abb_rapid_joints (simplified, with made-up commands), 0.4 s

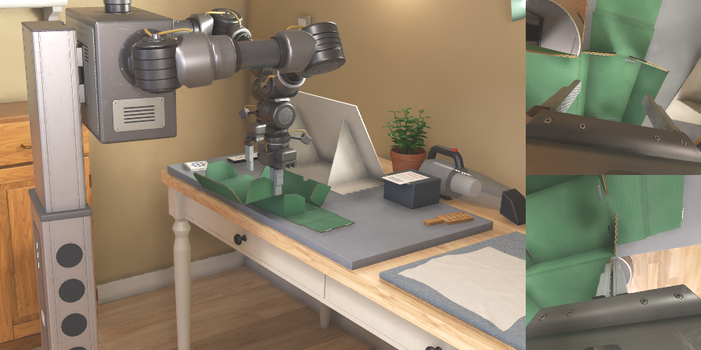R joints 95 4 -119 105 -61 -3 -4, 439 -57 106, 1 0 -100, 23 -97 0, 2. L joints 92 15 -109 101 -72 -2 99, 487 112 132, 1 0 -100, 97 23 1, 110. Torso joints 774. Base. Camera -375 -1781 733, 39 87 -29, 91 -41 1
T_ROB_R: MoveAbsJ [94.8,4.0,-119.4,105.0,-60.6,-2.9,-4.3], v10, fine, tool0;
T_ROB_R: g_MoveTo 2.3;
T_ROB_L: MoveAbsJ [91.6,15.2,-108.8,100.9,-71.7,-2.3,98.7], v10, fine, tool0;
T_ROB_L: g_MoveTo 109.7;
Set_torso [774.2];
Set_base [0.0,0.0,0.0];

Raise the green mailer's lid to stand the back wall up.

T_ROB_R: MoveAbsJ [93.7,3.9,-120.0,103.3,-60.2,-2.6,-5.3], v20, fine, tool0;
T_ROB_R: g_MoveTo 0.2;
T_ROB_L: MoveAbsJ [90.2,21.9,-110.7,102.2,-69.8,-4.2,93.1], v150, fine, tool0;
Set_torso [773.1];
